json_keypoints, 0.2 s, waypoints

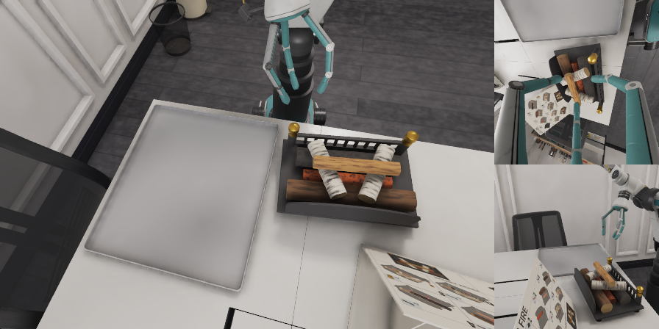R 381 -15 249, 43 25 -87, -69 71 -14, 69, tips 0 -41 200, 36 21 199, -35 21 199. Base. Camera 792 -65 694, -45 -10 -89, -9 99 -7
{"arm": {"points": [328.9, -45.6, 352.6, 411.7, -47.1, 255.0, 349.9, 16.3, 242.5], "thumb": [0.0, -41.3, 199.7], "index": [35.5, 20.7, 199.3], "middle": [-35.3, 20.7, 199.3]}, "base": [0.0, 0.0, 0.000]}

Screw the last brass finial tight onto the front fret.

{"done": true}
